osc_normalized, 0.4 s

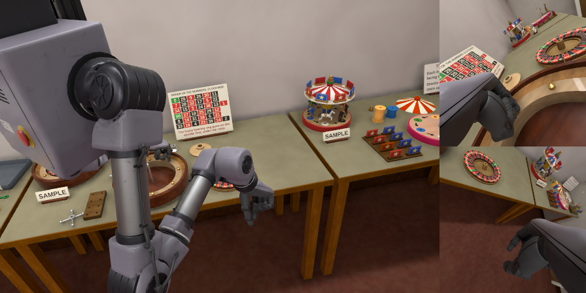R 245 -331 229, -31 -20 -93, 94 4 -33, 10, tips 15 29 124, 22 64 126, 5 44 74, -11 40 66, -27 38 59. L 478 285 59, 18 -5 -98, -95 25 -19, 0, tips 21 -44 80, 20 -48 125, 5 -43 74, -11 -40 67, -27 -38 59. Base. Camera -231 -639 879, 63 53 -57, 58 -81 -10

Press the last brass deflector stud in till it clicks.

[0.000, 0.000, 0.000, 0.000, 0.000, 0.000, 0.80, 0.000, 0.000, 0.000, 0.000, 0.000, 0.000, 0.000, 0.000, 0.000, 0.000, 0.000, 0.000, 0.000, 0.000, 0.000, 0.052, 0.004, 0.075, 0.000, 0.000, 0.000, 1.00, 0.000, 0.000, 0.000, 0.002, 0.007, -0.004, 0.000, 0.000, 0.000, 0.000, 0.000, 0.000, 0.000, 0.000, 0.000, 0.000, 0.000, 0.000]
